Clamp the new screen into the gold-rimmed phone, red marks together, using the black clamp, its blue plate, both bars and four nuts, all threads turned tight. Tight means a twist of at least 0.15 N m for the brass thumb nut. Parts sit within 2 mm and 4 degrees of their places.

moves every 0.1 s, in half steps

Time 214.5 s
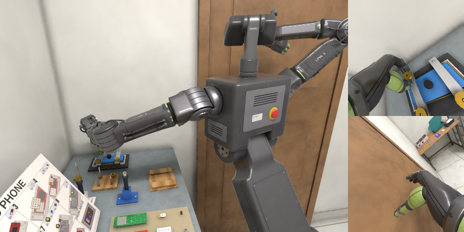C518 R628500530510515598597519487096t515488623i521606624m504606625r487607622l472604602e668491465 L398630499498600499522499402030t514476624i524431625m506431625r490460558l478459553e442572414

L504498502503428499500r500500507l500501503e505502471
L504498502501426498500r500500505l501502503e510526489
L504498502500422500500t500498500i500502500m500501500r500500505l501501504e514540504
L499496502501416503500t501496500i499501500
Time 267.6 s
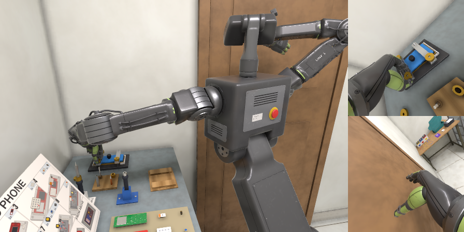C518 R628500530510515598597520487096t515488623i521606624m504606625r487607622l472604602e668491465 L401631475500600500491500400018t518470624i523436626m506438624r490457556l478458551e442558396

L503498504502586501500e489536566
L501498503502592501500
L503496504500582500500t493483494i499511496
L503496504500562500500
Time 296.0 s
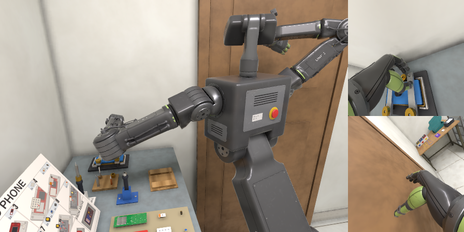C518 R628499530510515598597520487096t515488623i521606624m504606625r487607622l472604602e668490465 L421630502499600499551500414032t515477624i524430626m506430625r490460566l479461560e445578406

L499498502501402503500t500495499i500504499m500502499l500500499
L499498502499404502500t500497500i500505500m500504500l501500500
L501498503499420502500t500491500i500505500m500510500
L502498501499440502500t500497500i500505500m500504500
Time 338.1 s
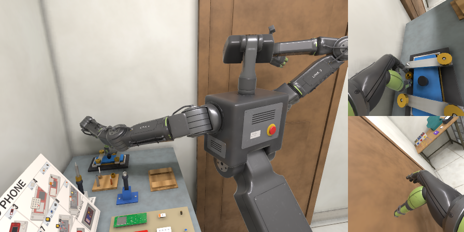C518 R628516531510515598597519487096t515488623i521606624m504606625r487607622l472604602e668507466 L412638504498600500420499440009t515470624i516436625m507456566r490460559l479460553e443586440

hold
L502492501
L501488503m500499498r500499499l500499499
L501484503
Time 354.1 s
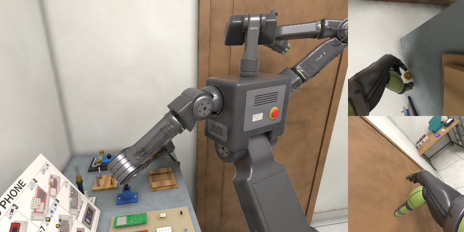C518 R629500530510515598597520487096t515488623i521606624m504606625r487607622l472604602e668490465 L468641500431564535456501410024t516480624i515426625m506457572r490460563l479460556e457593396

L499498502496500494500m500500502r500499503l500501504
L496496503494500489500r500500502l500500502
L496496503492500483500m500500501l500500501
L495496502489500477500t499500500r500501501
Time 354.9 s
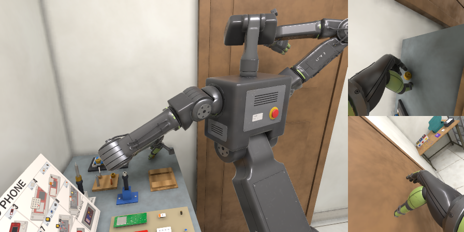C518 R629500531510515598597520487096t515488623i521606624m504606625r487607622l472604602e668490465 L467640501456587523455500411024t515480624i515426625m506456574r490460566l478461559e449583400

L494496504484500468500
L494498504484500468500
L494496504485500466500
L494498504485500466500
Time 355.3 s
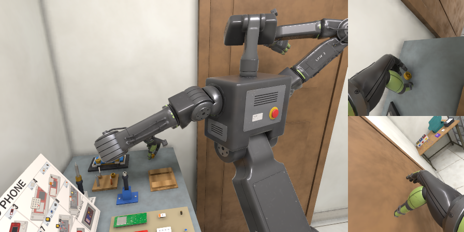C518 R629500531510515598597520487096t515488623i521606624m504606625r487607622l472604602e668490465 L467640501477597512455500411024t515480624i515426625m506456574r490460566l478461559e445578404

L494498504484500468500
L496498503484500468500
L496498503486500469500
L496498505486500469500
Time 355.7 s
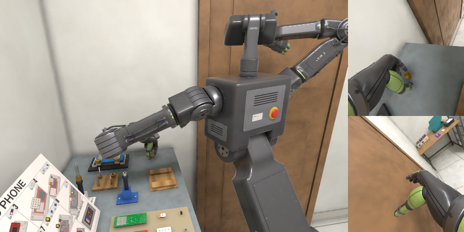C518 R629500531510515598597520487096t515488623i521606624m504606625r487607622l472604602e668490465 L466641501500600500455500411024t515480624i515426625m506456574r490460566l478461559e444577407

L496500503484500468500
L496500503484500468500
L496500503484500468500
L496500505484500468500
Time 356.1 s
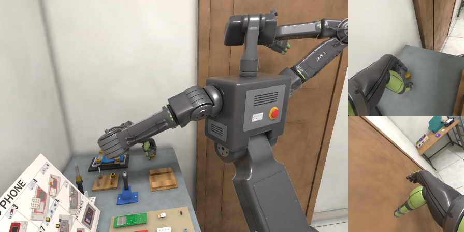C518 R629500531510515598597520487096t515488623i521606624m504606625r487607622l472604602e668490465 L466641501521597490455500411024t515480624i515426625m506456574r490460566l478461559e445580413

L496500505486500469500
L496502503486500469500
L496502503484500468500
L496502503485500471500
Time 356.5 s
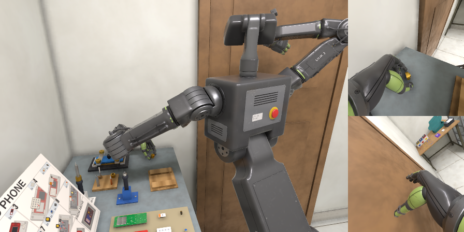C518 R629500531510515598597520487096t515488623i521606624m504606625r487607622l472604602e668490465 L466641502546586478455501411024t515480624i515426625m506456574r490460566l478461559e446584420

L496502503487500476500
L497502501491500482500e503506526
L499500502493500486500
L500500500
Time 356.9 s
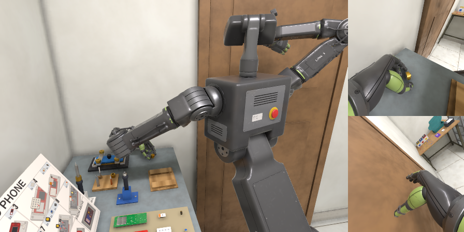C518 R629500531510515598597520487096t515488623i521606624m504606625r487607622l472604602e668491465 L466641502557578472455501411024t515480624i515426625m506456574r490460566l478461559e448586426

L500498500499500497500
hold
hold
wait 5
L501498498
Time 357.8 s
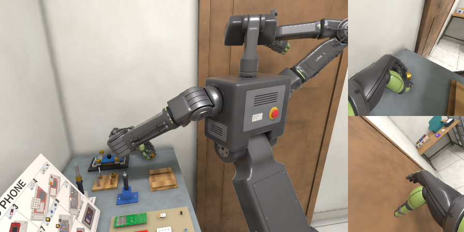C518 R629500531510515598597519487096t515488623i521606624m504606625r487607622l472604602e668491465 L465641502557577472455501411024t515480624i515426625m506456574r490460566l478461559e448587427

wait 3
L502498501
L502496501
hold
hold
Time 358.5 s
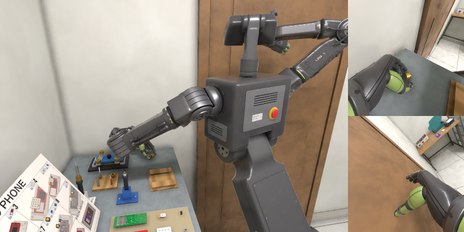C518 R629500531510515598597519487096t515488623i521606624m504606625r487607622l472604602e668491465 L465641502557577472455501411024t515480624i515426625m506456574r490460566l478461559e448586427

L500498500t500494500i500505500
Lt500488500i500511500
Lt500489500i500511500
Lt500499500i500501500
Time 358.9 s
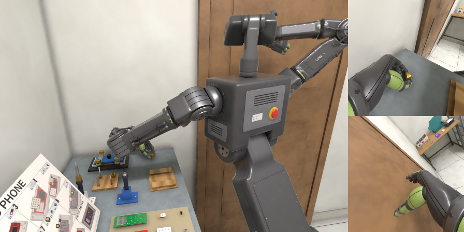C518 R629500531510515598597519487096t515488623i521606624m504606625r487607622l472604602e668491465 L465641502557577472455501411011t515471625i515434626m506456574r490460566l478461559e448586427

Lt501496499i501505499m500500499r500500499
Lt501490497i501510497m500500497r500500497l500500497
Lt501487496i501513496l501500497
L502496501m500500497r500500497
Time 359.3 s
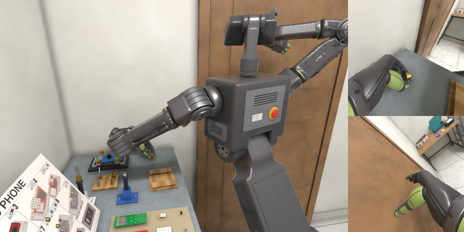C518 R629500531510515598597519487096t515488623i521606624m504606625r487607622l472604602e668491465 L465641502557577472455501411009t515470624i515435625m506456571r490460563l479461557e448586427

L502494501499500502500t501487496i502513496m500500497r500500497l501499498
L500494500500500504500m500500497r500500497l500500498
L501494498503500508500m500500497r500500497l500500498
L504492497507500512500m500500497r500500497l500500498
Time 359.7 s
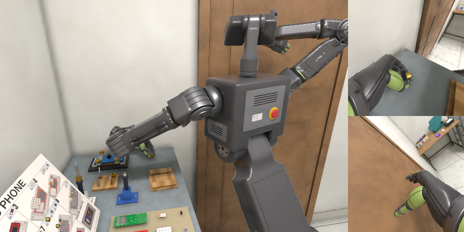C518 R628500531510515598597519487096t515488623i521606624m504606625r487607622l472604602e668491465 L465640502553580473455501411009t515470624i515435625m506456567r491460559l479460554e447586426

L505492498509500518500
L505492498511498523500m500500497r500499498l500499498
L505494498513498528500
L505492498515500529500
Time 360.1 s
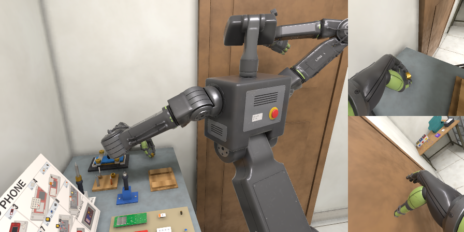C518 R629500531510515598597519487096t515488623i521606624m504606625r487607622l472604602e668491465 L466639501538591482455500411009t515470624i515435625m506456564r491459557l479459552e445582419

L505492498513500528500m500499498r499499499l500499499
L506496496513500528500
L506498496513500528500
L505496498515500529500r500498499
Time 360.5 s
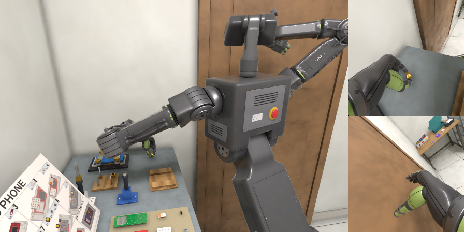C518 R629500531510515598597519487096t515488623i521606624m504606625r487607622l472604602e668491465 L466639501517598492455500411010t515470624i515435625m506455562r490459556l478458551e444578412

L507496499515500529500
L508498497513500528500
L506498496513500528500
L505498498513500528500
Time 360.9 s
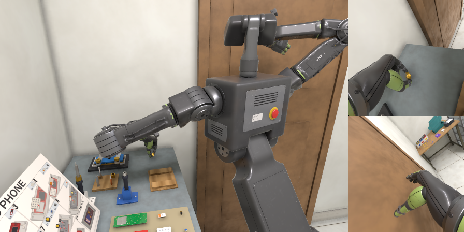C518 R629500531510515598597520487096t515488623i521606624m504606625r487607622l472604602e668491465 L466638501498600501455500411010t515470624i515435625m506455562r490457556l478458551e444575408

L505500498513500528500
L505500498513500528500
L505500498515500529500
L505500498515500529500
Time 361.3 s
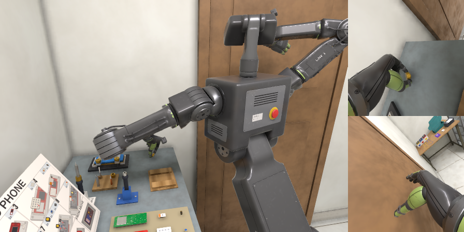C518 R629500531510515598597520487096t515488623i521606624m504606625r487607622l472604602e668491465 L467639501475596513455501411010t515470624i515435625m506455562r490457556l478458551e444576404

L505500498515500529500
L505500498514500531500
L504500500512500530500
L504502500513500528500
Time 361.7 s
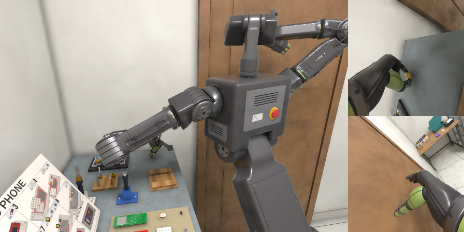C518 R629500531510515598597520487096t515488623i521606624m504606625r487607622l472604602e668491465 L467638501455586523455500411010t515470624i515435625m506455562r490457556l478458551e447579402

L505506498515500529500
L503506499514500531500e517528492
L503506499514500531500
L504506500512500526500
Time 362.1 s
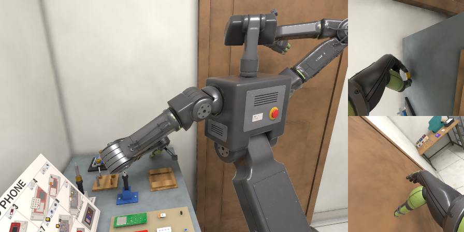C518 R629500531510515598597520487096t515488623i521606624m504606625r487607622l472604602e668491465 L468640501438572531455501410010t515470624i515435625m506455562r490457556l478458551e450586400

L504506500510500520500
L500504500508500517500
L500504500506500511500
L502502501502500505500
